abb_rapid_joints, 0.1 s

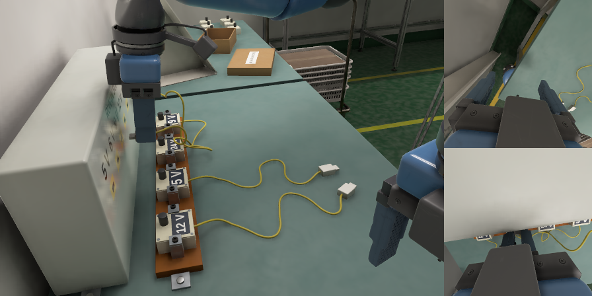R joints 1 30 75 -2 -98 19, 637 -231 118, 12 -4 -99, -34 -94 0, 17. L joints -8 15 95 0 -111 8, 517 154 102, 0 0 -100, 0 -100 0, 94. Torso joints 805. Base. Camera 742 222 365, -38 -75 -54, -87 49 -7
T_ROB_R: MoveAbsJ [0.7,30.1,74.9,-2.4,-97.9,18.7], vmax, fine, tool0;
T_ROB_R: g_MoveTo 16.7;
T_ROB_L: MoveAbsJ [-8.0,15.1,95.4,0.0,-110.5,8.0], vmax, fine, tool0;
T_ROB_L: g_MoveTo 94.0;
Set_torso [804.9];
Set_base [0.0,0.0,0.0];

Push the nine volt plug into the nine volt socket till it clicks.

T_ROB_R: MoveAbsJ [0.8,30.7,73.8,-2.4,-97.4,18.7], vmax, fine, tool0;
T_ROB_R: g_MoveTo 0.0;
Set_base [-0.2,0.0,0.0];
